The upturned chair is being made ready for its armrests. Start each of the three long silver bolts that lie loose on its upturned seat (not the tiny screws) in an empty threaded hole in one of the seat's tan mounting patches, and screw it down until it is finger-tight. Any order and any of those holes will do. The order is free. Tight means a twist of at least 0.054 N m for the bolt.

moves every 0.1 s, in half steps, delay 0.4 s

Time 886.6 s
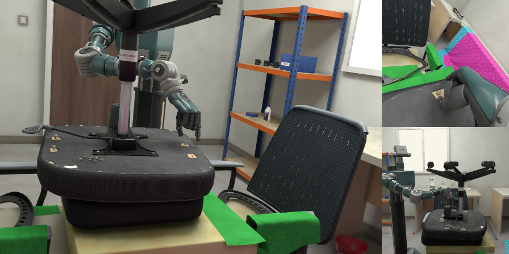C512 R505574565500600500585500447029t515527624i515597626m506543574r490540566l479539560e410528615

hold
Rt500502500
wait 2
Rt500501500
Rt500501500
Rt500501500
hold
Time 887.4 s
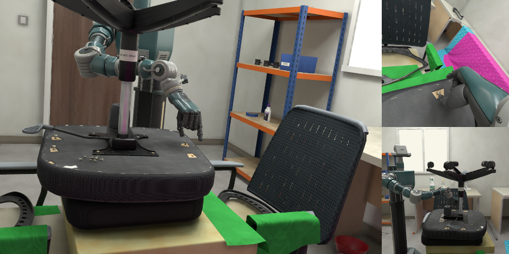C512 R505574565500600500585500447026t515532624i515601625m506543574r490540566l479539560e410528615

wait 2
Rt500504498i500493502r500500499l500500499
Rt501516494i500479504m500500497r500500497l500500497
Rt500500501i500497500m500500501r500501500l501500500
Rm500500501r500500501l500500501
Rt499492503i499509497
Rt500500501i500501499
Rt500503500i500497500
Rt500504500i500496500
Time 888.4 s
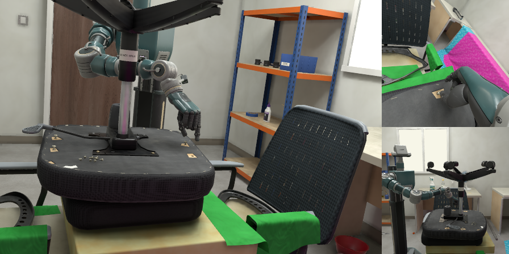C512 R505574565500600500585500447013t515538623i515590627m506543574r490540565l479539559e410528615

Rt500504500i500496500
Rt500504500i500496500
Ri500496500
Rt500504500i500496500
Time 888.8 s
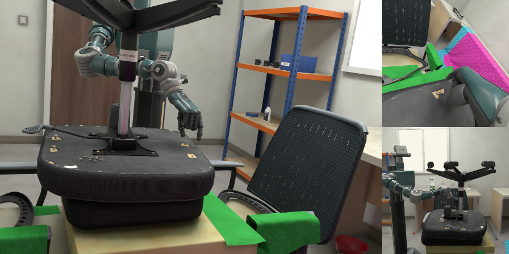C512 R505574565500600500585500447018t515536625i515594626m506543574r490540566l478539560e410528615

Rt500504500i500496500
Ri500496500
Ri500496500
Ri500496500
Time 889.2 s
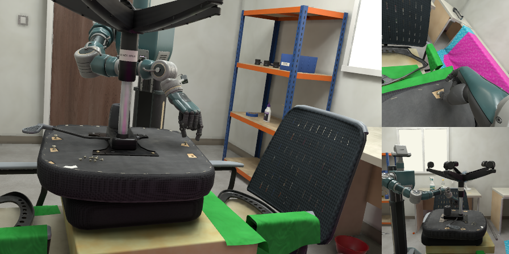C512 R505574565500600500585500447010t515540625i515588626m506543574r490540566l478539560e410528615

Ri500496500
Ri500496500
Ri500495500
Ri500495500
Ri500495500
